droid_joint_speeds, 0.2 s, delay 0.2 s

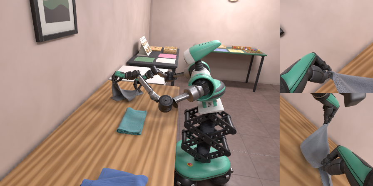R joints 82 21 -59 106 27 -90 56, 606 18 878, 21 4 -98, 97 13 21, 0, tips 15 36 126, 25 48 125, 4 50 125, -10 43 56, -22 42 51. L joints 84 37 -49 90 30 -49 36, 768 141 973, 60 -12 -79, -78 17 -61, 0, tips 15 -36 125, 25 -50 125, 2 -47 125, -10 -43 56, -22 -42 51. Torso joints 120. Base. Camera 261 1647 1540, 18 -90 -39, -98 -21 3

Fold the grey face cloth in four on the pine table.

[-0.02, 0.20, 0.10, 0.25, -0.02, 0.00, -0.01, 1.00, 0.000, 0.000, 0.000, 0.000, 0.000, 0.000, 0.000, 0.000, 0.000, 0.000, 0.000, 0.000, 0.000, 0.000, 0.000, 0.00, 0.05, 0.02, 0.12, 0.07, -0.08, -0.02, 1.00, 0.000, 0.000, 0.000, 0.000, 0.000, 0.000, 0.000, 0.000, 0.000, 0.000, 0.000, 0.000, 0.000, 0.000, 0.000, -0.001, 0.000, 0.000, 0.00]
